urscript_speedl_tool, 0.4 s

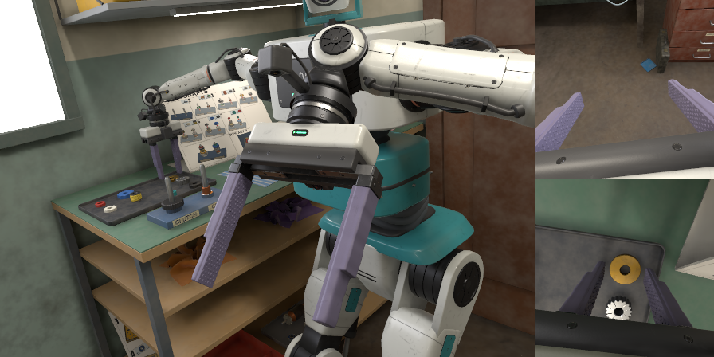R -386 398 1399, 0 100 0, 73 0 68, 59. L -36 219 343, -43 69 -58, -80 0 60, 128. Base. Camera 429, -4 31 95, 99 14 0

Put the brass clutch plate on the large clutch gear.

speedl(in_tool([0.000, 0.001, 0.020, 0.00, 0.00, 0.00]), a=5) # right
rq_move(137) # right
speedl(in_tool([0.000, 0.000, 0.000, 0.00, 0.00, 0.00]), a=5) # left
rq_move(0) # left
set_base([0.000, 0.000, 0.000])
